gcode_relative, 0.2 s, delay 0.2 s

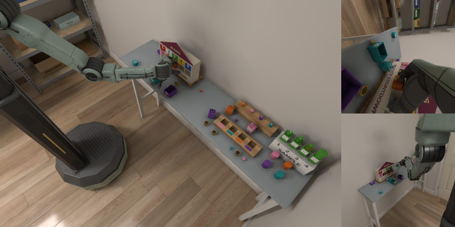R 672 -348 110, 74 -11 -67, 14 99 0, 38, tips 19 17 149, 19 96 150, 8 53 90, -14 48 80. Base. Camera 31 -1012 1008, 37 41 -83, 72 -69 -2

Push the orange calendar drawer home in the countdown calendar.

G91 G1 X8.0 Y0.3 Z-0.2 A0.0 B0.0 C0.0 S38.6
